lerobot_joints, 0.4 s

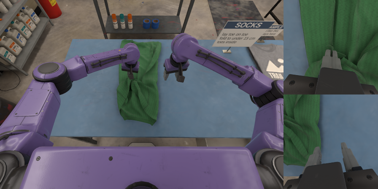R joints 68 45 109 110 -69 -117 90, 486 -151 1011, 10 0 -100, 19 -98 2, 50. L joints 77 15 81 68 -79 -91 77, 583 73 888, 10 11 -99, -11 -99 -12, 4. Torso joints 839. Base. Head 0 63. Camera 114 -1 1534, 45 0 -89, 0 -100 0
{"right_j1.pos": 67.9, "right_j2.pos": 44.6, "right_j3.pos": 109.2, "right_j4.pos": 110.2, "right_j5.pos": -69.2, "right_j6.pos": -117.5, "right_j7.pos": 89.8, "right_grip.pos": 54, "left_j1.pos": 77.4, "left_j2.pos": 15.3, "left_j3.pos": 81.4, "left_j4.pos": 67.5, "left_j5.pos": -78.7, "left_j6.pos": -91.0, "left_j7.pos": 76.9, "left_grip.pos": 4, "t1.pos": 838.6, "forward.pos": 0.0, "left.pos": 0.0, "turn_left.pos": 0.0, "pan.pos": 0.0, "tilt.pos": 63.0}

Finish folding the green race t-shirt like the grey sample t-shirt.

{"right_j1.pos": 67.8, "right_j2.pos": 44.4, "right_j3.pos": 109.1, "right_j4.pos": 110.1, "right_j5.pos": -69.3, "right_j6.pos": -117.4, "right_j7.pos": 89.9, "right_grip.pos": 54, "left_j1.pos": 82.1, "left_j2.pos": 27.6, "left_j3.pos": 83.9, "left_j4.pos": 83.7, "left_j5.pos": -73.6, "left_j6.pos": -95.0, "left_j7.pos": 82.6, "left_grip.pos": 0, "t1.pos": 839.0, "forward.pos": 0.0, "left.pos": 0.0, "turn_left.pos": 0.0, "pan.pos": 0.0, "tilt.pos": 63.0}
